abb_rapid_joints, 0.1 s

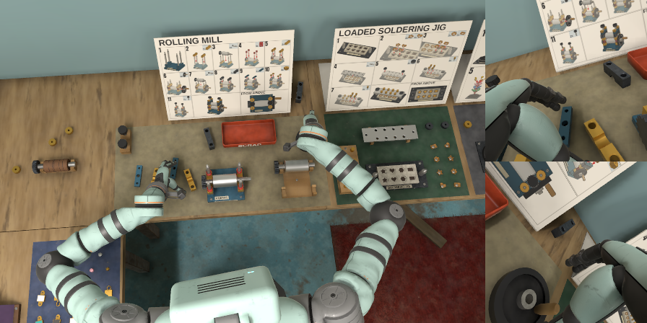R joints 58 53 -48 88 62 -89 73, 620 -293 72, -2 -21 -98, 99 -11 0, 81, tips 13 -10 103, 18 88 105, 3 89 105. L joints 43 55 -47 121 49 -79 120, 502 137 69, 13 -45 -88, -96 -29 1, 81, tips 13 11 103, 18 -89 104, 4 -90 106. Torso joints 227. Base. Camera 99 -22 1364, 32 -3 -95, -8 -100 1
T_ROB_R: MoveAbsJ [58.3,52.9,-47.8,88.0,61.6,-88.9,73.1], vmax, fine, tool0;
T_ROB_R: g_MoveTo 80.6;
T_ROB_R: Set_thumb [12.8,-10.4,102.9];
T_ROB_R: Set_index [17.6,87.7,104.7];
T_ROB_R: Set_middle [3.5,89.3,105.1];
T_ROB_L: MoveAbsJ [43.4,54.9,-47.5,121.4,49.3,-79.4,119.7], vmax, fine, tool0;
T_ROB_L: g_MoveTo 80.6;
T_ROB_L: Set_thumb [12.9,10.8,102.8];
T_ROB_L: Set_index [18.1,-89.3,104.2];
T_ROB_L: Set_middle [3.7,-89.7,105.5];
Set_torso [227.4];
Set_base [0.0,0.0,0.0];

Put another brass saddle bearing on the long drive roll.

T_ROB_R: Set_thumb [13.0,-11.0,102.7];
T_ROB_R: Set_index [17.8,89.4,103.8];
T_ROB_R: Set_middle [3.5,89.5,105.0];
T_ROB_L: MoveAbsJ [43.5,53.7,-47.9,120.8,48.5,-79.8,119.9], vmax, fine, tool0;
T_ROB_L: g_MoveTo 80.1;
T_ROB_L: Set_thumb [13.0,11.0,102.8];
T_ROB_L: Set_index [18.1,-89.4,104.2];
T_ROB_L: Set_middle [3.7,-89.2,105.4];
Set_base [-0.1,0.0,0.0];
